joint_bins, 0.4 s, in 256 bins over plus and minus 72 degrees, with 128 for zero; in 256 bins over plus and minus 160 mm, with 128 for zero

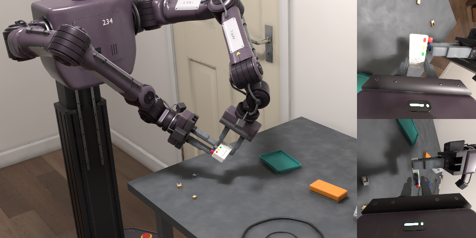R joints 101 -4 -134 103 -12 -52 -127, 485 156 122, 70 51 -50, 43 26 86, 22. L joints 101 26 -133 67 -69 52 -111, 497 209 107, -43 -26 -86, -73 -46 50, 38. Torso joints 733. Camera 1803 -746 906, -79 48 -40, 55 83 -8

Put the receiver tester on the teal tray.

131 133 131 139 124 123 130 51 128 127 126 124 128 131 125 65 128
